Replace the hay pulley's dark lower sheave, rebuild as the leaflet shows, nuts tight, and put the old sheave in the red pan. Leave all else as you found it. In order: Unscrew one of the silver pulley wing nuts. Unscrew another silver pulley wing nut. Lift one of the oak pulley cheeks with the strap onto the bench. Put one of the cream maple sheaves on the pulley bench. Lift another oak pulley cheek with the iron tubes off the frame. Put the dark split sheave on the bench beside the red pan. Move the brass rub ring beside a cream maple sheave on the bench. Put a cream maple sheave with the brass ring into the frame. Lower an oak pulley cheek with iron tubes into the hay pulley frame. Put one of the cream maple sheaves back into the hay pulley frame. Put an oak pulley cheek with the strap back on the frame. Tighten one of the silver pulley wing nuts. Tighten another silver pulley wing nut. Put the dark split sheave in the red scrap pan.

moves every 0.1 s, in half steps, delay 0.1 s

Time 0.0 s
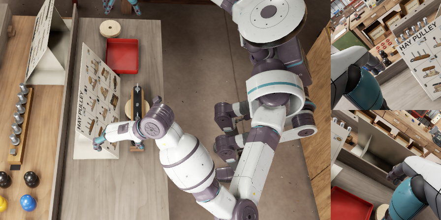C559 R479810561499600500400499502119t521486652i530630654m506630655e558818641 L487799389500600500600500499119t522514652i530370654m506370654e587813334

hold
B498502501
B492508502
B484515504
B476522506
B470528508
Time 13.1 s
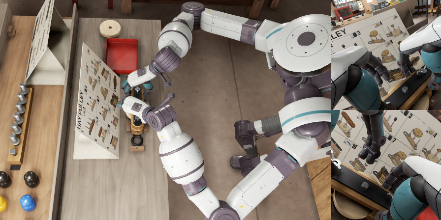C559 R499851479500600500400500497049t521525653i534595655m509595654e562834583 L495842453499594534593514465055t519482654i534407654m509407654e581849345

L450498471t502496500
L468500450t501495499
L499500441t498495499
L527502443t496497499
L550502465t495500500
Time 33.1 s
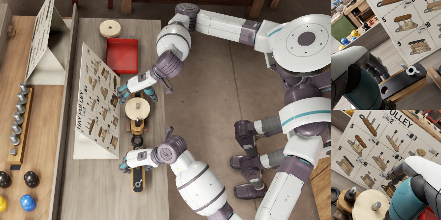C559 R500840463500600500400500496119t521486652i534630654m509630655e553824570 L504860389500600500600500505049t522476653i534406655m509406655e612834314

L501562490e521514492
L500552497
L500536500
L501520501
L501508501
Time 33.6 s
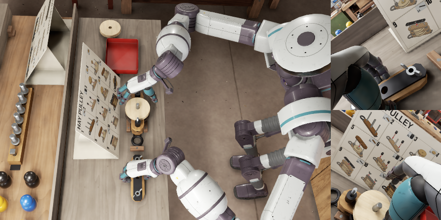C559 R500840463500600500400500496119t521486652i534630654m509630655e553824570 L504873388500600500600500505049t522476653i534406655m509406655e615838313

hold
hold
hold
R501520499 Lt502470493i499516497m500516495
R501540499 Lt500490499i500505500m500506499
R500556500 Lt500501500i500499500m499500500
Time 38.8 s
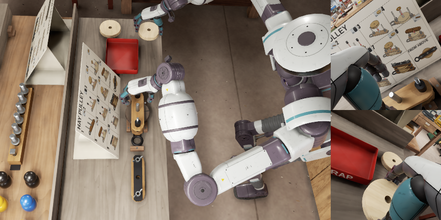C559 R511864584501600500403501522100t521501654i534620655m509622654e635814639 L501841463500600500600500505073t522489653i534395655m509395655e562833364

R500542500
R501526499
R501512499
hold
R500504500500500500500
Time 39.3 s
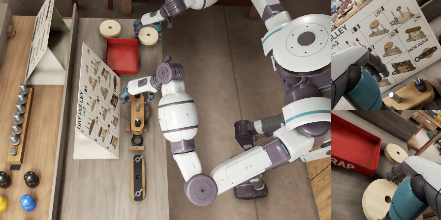C559 R511872584500600500403500522100t521501654i534620655m509622654e635815639 L501841463500600500600500505073t522489653i534395655m509395655e562833364

hold
Rt500531499i499485502m500484500 L500504500
R500502500t500510501i499495501m500494500 L499516501
R500500500t500499500i500501500m500501500 L499532501
L497550500
Ri500501500m500501500 L497562500e515528490
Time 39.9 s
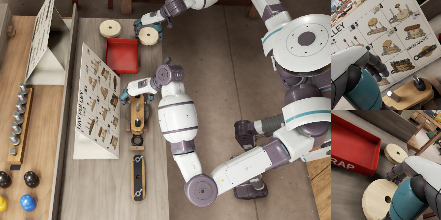C559 R511872584500600500403500522104t521498654i534622655m509623654e635815639 L500846463500600500600500505073t522489653i534395655m509395655e563837364

Rt500500501m500501500 L499562499e515526490
Rt500498500i500502500m500503500 L499552499e513524493
Rt500492499i500505499m500507500 L500544500
Rt500489498i499506499 L500532500
Ri500504499 L500518500
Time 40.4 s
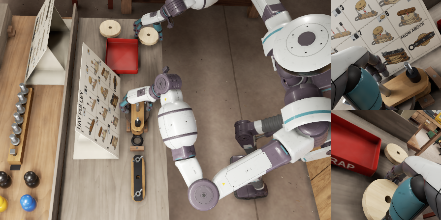C559 R511872584500600500403500522114t521493653i534626654m509629654e635815639 L500860463500600500600500505073t522489653i534395655m509395655e566843362

Rm500501500 L501508501
hold
Ri500501500 Lt500499500i500501500m500502500
L500498500t500495500i500505500m500505500
Lt500492500i500508500m500509500
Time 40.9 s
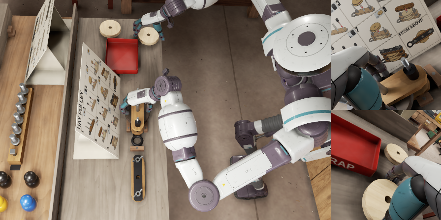C559 R511872584500600500403500522119t521486652i534630654m509631654e635815639 L500862463500600500600500505070t522488653i534397655m509397655e567844362

Lt500489500i500510500m500510500
Lt500489500i500511500m500511500
Lt500490500i500511500m500511500
Lt500496499i499503499m500503499
Lt501481496i499509498m500509496
Lt503465491i498516496m499516494
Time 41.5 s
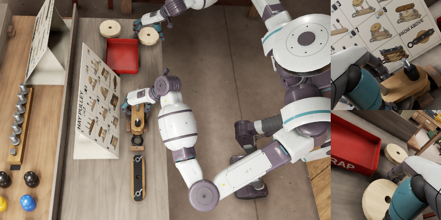C559 R511872584500600500403500522119t521486652i534630654m509631654e635815639 L500862463500600500600500505052t522479654i534407655m509407655e566844362

Lt503461489i498519496m499519494
Lt503460488i498521495m499521493
hold
Lt504461489
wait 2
R500478500 L499488499
R500456497 L499476499
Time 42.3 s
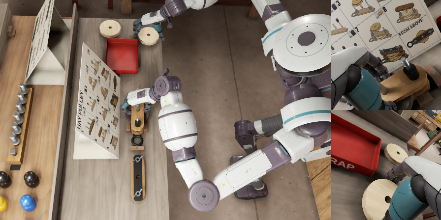C559 R511870584500600500403500522119t521486652i534630654m509631654e635814639 L500861463500600500600500505049t522477653i534407655m509407654e566844362

R500440486500498500500 L500456500
R498438468e479494496 L500440500e485468507
R494450439500496500500 L500430500e482460508
R492466415500494500500 L500430500e483460509
R492476401500494500500 L499440499e486468509
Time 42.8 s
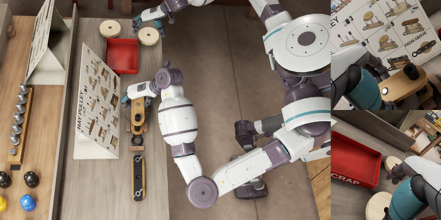C559 R510856571500600500402500519119t521486652i534630654m509631654e627815637 L500846463500600500600500505049t522477653i534407655m509407654e563836364

R491476400500494500500 L499450499e489474506
R492478398501494499500 L501462493e493476499
R492476398501494499500 L502470483e501462479
R492476398500492500500 L506484456e519460449
R492476398500492500500 L511494425e538480428
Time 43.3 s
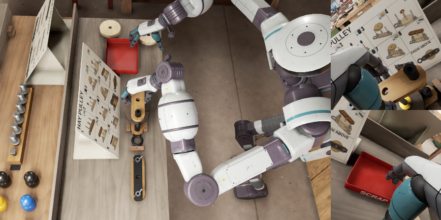C559 R507850544500600500401500514119t521486652i534630654m509631654e606822627 L500837458500600500600500505049t522477653i534407655m509407654e563827359

R493476397500494500500 L513500405e550500418
R493476397500494500500 L512504398e557504417
R492476398500492500500 L513504396e562504421
R491476400500494500500 L515502398e567500421
R493478400501494499500 L515502398e570498423
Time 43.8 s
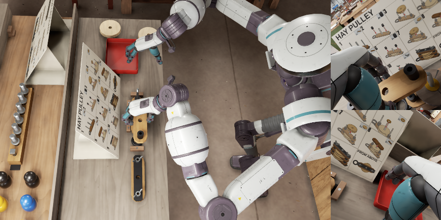C559 R505843516500600500400500508119t521486652i534630654m509631654e583825611 L504838431500600500600500505049t522477653i534407655m509407654e579827337

R492480398500494500500 L515504398e572496428
R492486396500492500500 L513504399e573494432
R493492397500492500500 L513502405e573492437
R492494398500494500500 L511500422
R492498398500494500500 L509500445
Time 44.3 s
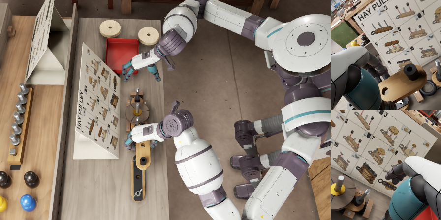C559 R503840487500600500400500501119t521486652i534630654m509631654e564825590 L508839405500600500600500505049t522477653i534407655m509407654e598826319

R492500398500494500500 L504500473
R491500403499494501500
R494500422500494503500
R496498446e478502451
R499498472
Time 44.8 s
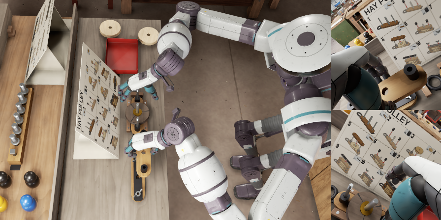C559 R501840464500600501400500497119t521486652i534630654m509631654e553824570 L508839402500600500600500505049t522477653i534407655m509407654e601826318

hold
hold
L500498500
R500504500
R500520500
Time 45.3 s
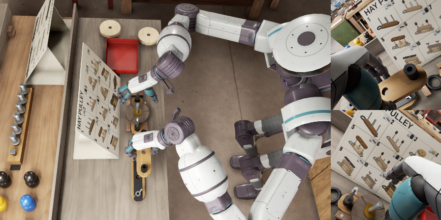C559 R501840463500600500400500497119t521486652i534630654m509631654e553825569 L508839402500600500600500505049t522477653i534407655m509407654e601826318

R499540501
R499566501
R499582501
R499580501
R499568501
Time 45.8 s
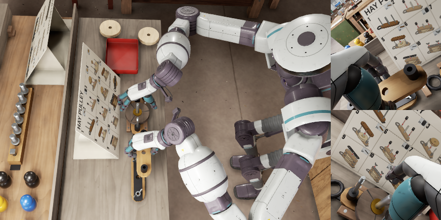C559 R500858463500600501400500497119t521486652i534630654m509631654e556833572 L508839402500600500600500505049t522477653i534407655m509407654e601826318

R500554500
R500542500e510528501
R501522501
hold
hold
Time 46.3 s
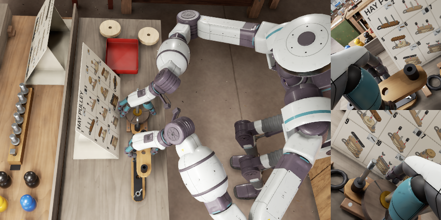C559 R500867463500600500400500496119t521486652i534630654m509631654e558838573 L508839402500600500600500505049t522477653i534407655m509407654e601825318

Rt500506501i500496501m500498500
R500500500t500509501i500493501m500494500
Rt500512501i500490501m500491500
Rt500511500i500490500m500490500
Rt500511500i500490500m500489500
Rt500502500i499500500m500499500
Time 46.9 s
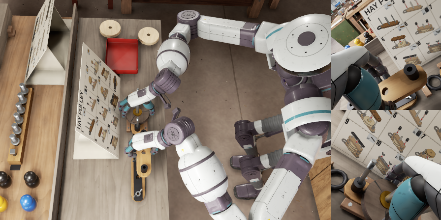C559 R500867463500600500400500496103t521497653i534620654m509621654e558838573 L508839402500600500600500505049t522477653i534407655m509407654e601825318

Rt500516502i499493502m500493501
Rt501532500i499485502m500486500
Rt502545498i499478502m500479499
Rm500479499
Rt502544497i498478501m500478499
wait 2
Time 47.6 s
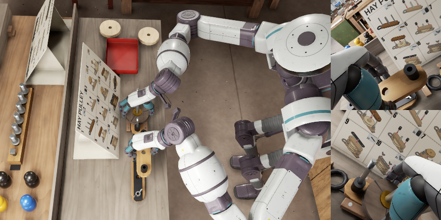C559 R500867463500600500400500497100t521500653i534620655m509621654e558838573 L508839402500600500600500505049t522477653i534407655m509407654e601825318

R500484500
R500468500
R500446500
R500430500
R500418500
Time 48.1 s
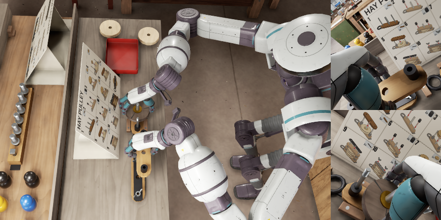C559 R500856463500600500400500496100t521500653i534619655m509621654e556833572 L508839402500600500600500505049t522477653i534407655m509407654e601825318

R500420500
R500428500
R500442500
R500452503
R503464511
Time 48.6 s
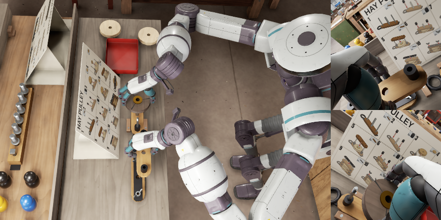C559 R500839463500600500400500497100t521500653i534620655m509621654e553823570 L508839402500600500600500505049t522477653i534407655m509407654e601825318

R509480534e510500524
R515494556t504544497i498477502e524508548
R520502577
R523502591
R526502597
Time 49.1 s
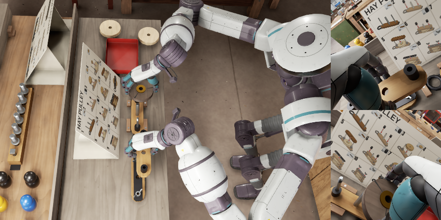C559 R504837480499600500400499497100t522500653i534620655m509621654e561824585 L508839402500600500600500505049t522477653i534407655m509407654e601826318

R528504598
R526510597
R525516593
R522540582 Lt502461489m500521494
R517564566
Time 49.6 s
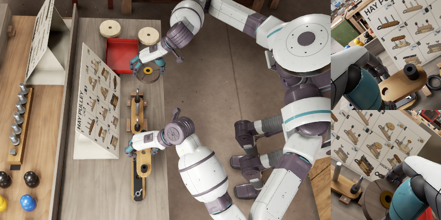C559 R511842505499600500400499496100t522500653i534620655m509621654e580825607 L508839402500600500600500505049t522477653i534407655m509407654e601826318

R512580548
R509584534499502499500
R508580518
R503572508
R502560504
